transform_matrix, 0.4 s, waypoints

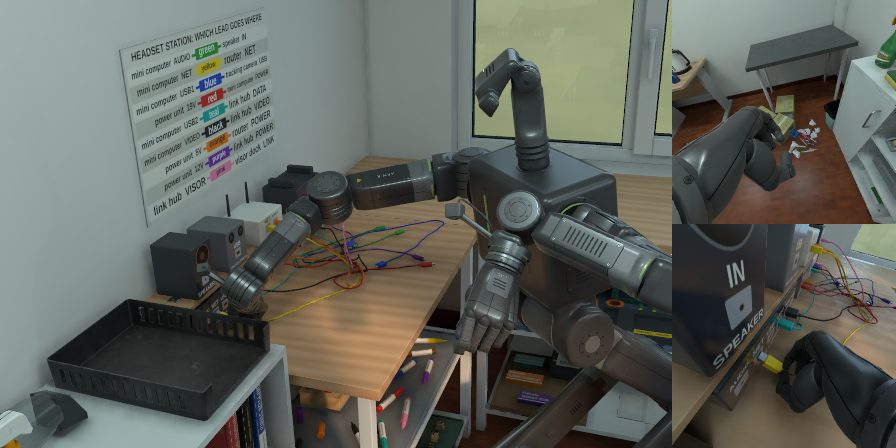R 613 -347 8, 31 -31 -90, -66 -75 3, 0, tips 17 40 106, 19 54 108, 6 45 63, -10 42 56, -22 42 51. L 401 336 268, 35 -22 -91, -53 -85 0, 7, tips 17 -31 107, 18 -62 108, 6 -43 74, -10 -40 66, -22 -39 60. Base. Camera 906 1257 907, -31 -87 -38, -93 35 -6
right matrix: 0.683 -0.660 0.314 0.613 -0.581 -0.751 -0.314 -0.347 0.443 0.032 -0.896 0.008; gripper: 0.000; thumb: 0.017 0.040 0.106; index: 0.019 0.054 0.108; middle: 0.006 0.045 0.063; ring: -0.010 0.042 0.056; little: -0.022 0.042 0.051
left matrix: 0.776 -0.526 0.348 0.401 -0.478 -0.851 -0.218 0.336 0.411 0.003 -0.912 0.268; gripper: 0.007; thumb: 0.017 -0.031 0.107; index: 0.018 -0.062 0.108; middle: 0.006 -0.043 0.074; ring: -0.010 -0.040 0.066; little: -0.022 -0.039 0.060
base: 0.000 0.000 0.000

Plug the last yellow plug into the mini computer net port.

right matrix: 0.682 -0.660 0.315 0.616 -0.581 -0.751 -0.315 -0.347 0.444 0.032 -0.895 0.018; thumb: 0.023 0.067 0.083; index: 0.026 0.027 0.085; middle: 0.006 0.044 0.064
left gripper: 0.006; index: 0.018 -0.063 0.108; middle: 0.006 -0.044 0.073; ring: -0.010 -0.040 0.067
